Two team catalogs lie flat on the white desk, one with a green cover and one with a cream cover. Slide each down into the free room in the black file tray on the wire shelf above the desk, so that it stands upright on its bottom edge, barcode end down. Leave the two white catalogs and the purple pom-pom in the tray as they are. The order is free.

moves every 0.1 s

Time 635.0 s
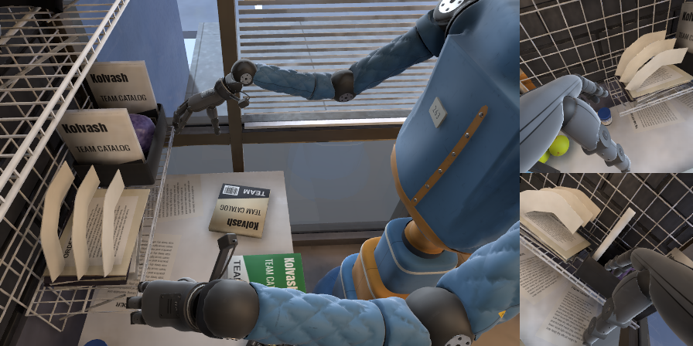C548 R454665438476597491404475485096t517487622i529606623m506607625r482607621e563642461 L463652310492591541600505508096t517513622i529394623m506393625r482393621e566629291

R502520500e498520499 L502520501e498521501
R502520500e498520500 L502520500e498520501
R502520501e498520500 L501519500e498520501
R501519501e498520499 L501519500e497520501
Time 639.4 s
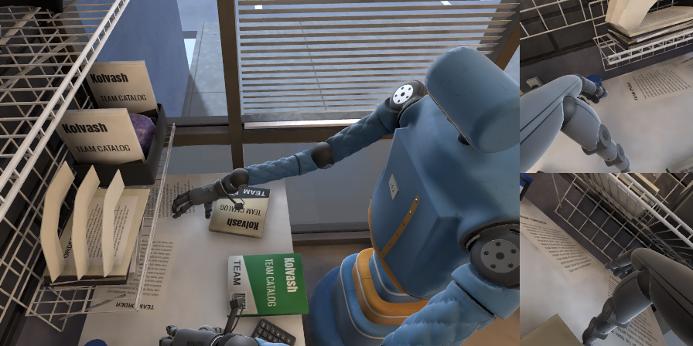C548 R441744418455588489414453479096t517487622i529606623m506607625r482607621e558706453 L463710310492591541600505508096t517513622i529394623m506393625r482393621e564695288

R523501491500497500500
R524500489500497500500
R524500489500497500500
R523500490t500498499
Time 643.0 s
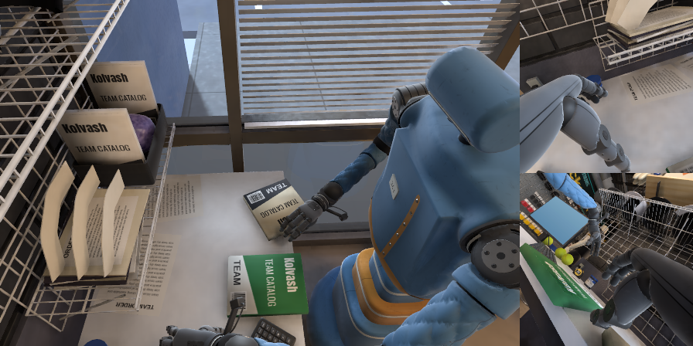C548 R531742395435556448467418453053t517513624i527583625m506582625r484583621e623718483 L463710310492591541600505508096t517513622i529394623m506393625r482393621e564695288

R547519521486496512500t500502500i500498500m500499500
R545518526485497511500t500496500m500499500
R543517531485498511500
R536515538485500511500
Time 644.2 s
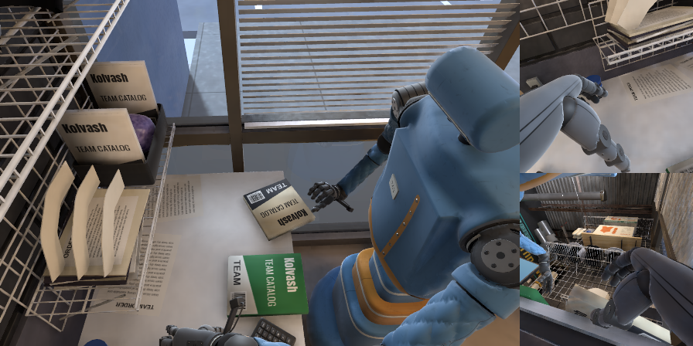C548 R553755438426500433500400500051t517513623i527580625m506581624r484581621e625718484 L463710310492591541600505508096t517513622i529394623m506393625r482393621e564695288

hold
hold
hold
R499499499
hold
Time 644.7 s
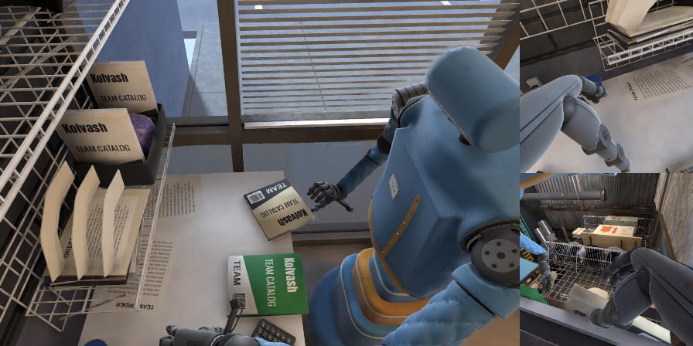C548 R552754438425500433500400500051t517513623i527580625m506581624r484581621e625718484 L463710310492591541600505508096t517513622i529394623m506393625r482393621e564695288

hold
hold
R488499487
R476499474
R472499472
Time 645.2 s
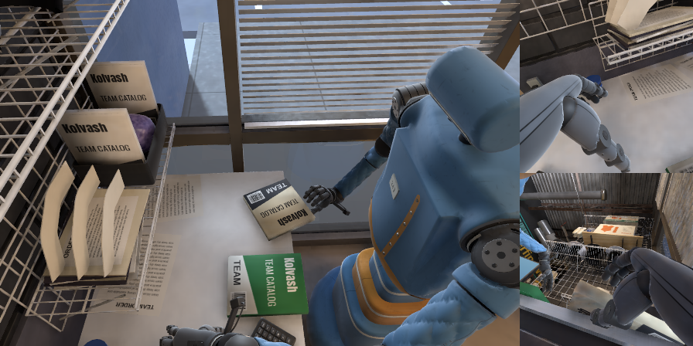C548 R547755432425500433500400500051t517513623i527580625m506581624r484581621e622720481 L463710310492591541600505508096t517513622i529394623m506393625r482393621e564695288

R475499477
R480499482
R485499486t500503500i500497500m500497500r500497500
R489499490t500505500m500499500r500496500
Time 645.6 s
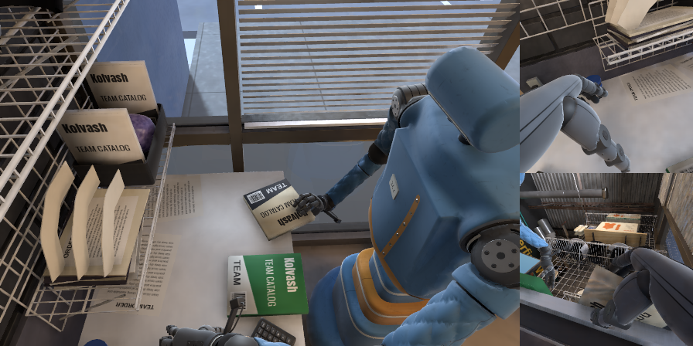C548 R537755423425500433500400500050t517513623i527580625m506580624r484581621e616723475 L463710310492591541600505508096t517513622i529394623m506393625r482393621e564695288

R493499494t501517498i499491499m500496499
Rt500502500i500498500m500499500
Ri500501500m500498500
R501499500t499498501i500498500r500497500
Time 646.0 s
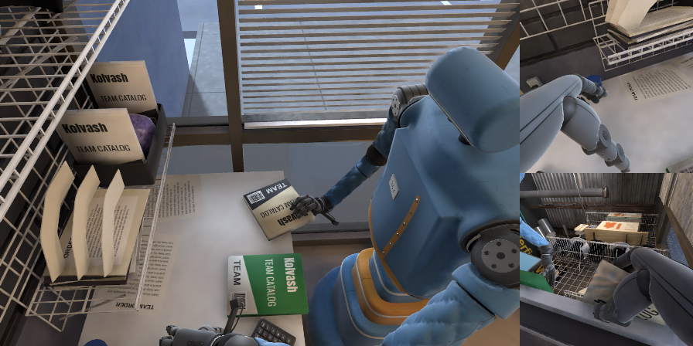C548 R535755422425500433500400500040t517520623i526575625m506578624r485578621e614723474 L463710310492591541600505508096t517513622i529394623m506393625r482393621e564695288

Rt500503500i500495500m500496500r500495500
Rt500504500m500496500r500495500
Rt500504500i500496500m500496500r500495500
Rt500503500i500496500m500496500r500495500
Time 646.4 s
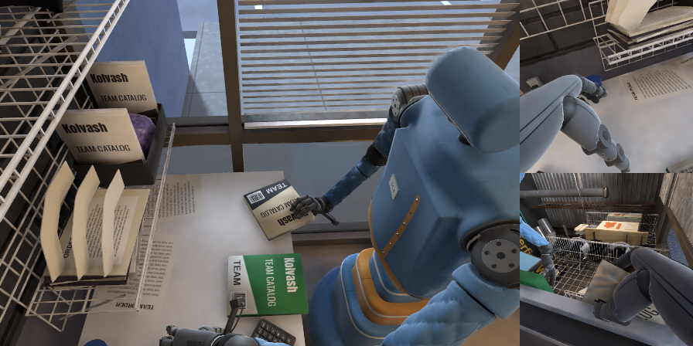C548 R535755421425500433500400500034t517522623i526571625m506574624r485573621e614723473 L463710310492591541600505508096t517513622i529394623m506393625r482393621e564695288

Rt500503500i500496500m500496500r500495500
Rt500503500i500496500m500496500r500495500
Rt500503500i500496500m500496500r500495500
Rt500503500i500501500m500496500r500494500
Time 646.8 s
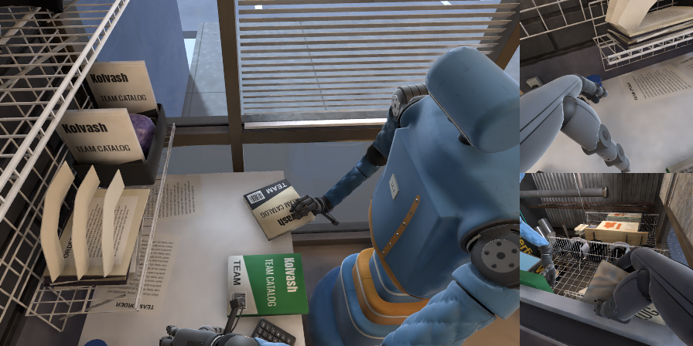C548 R535755421425500433500400500024t517526623i525566625m506568624r486566621e614723473 L463710310492591541600505508096t517513622i529394623m506393625r482393621e564695288

Rt500503500i500501500m500496500r500499500
Rt500504500m500496500
Rt500504500m500501500
R501499500t500504500m500501500
Rt500506498i500495499m500497499r500497499
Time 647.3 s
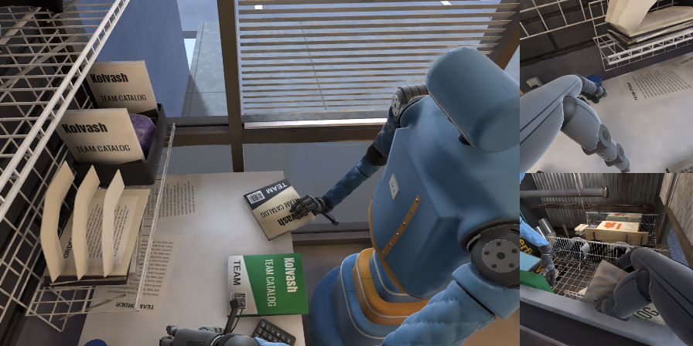C548 R535755421425500434500400500019t517531624i525567625m506567625r486566622e614723474 L463710310492591541600505508096t517513622i529394623m506393625r482393621e564695288

Rt502519493i499487496m500492497r500495498
Rt504532486i498481493m500488496r501493498
R501497501499500500500t505534484i498480493m500488496
R501490502494500497500t505534484
R500481502489500495500
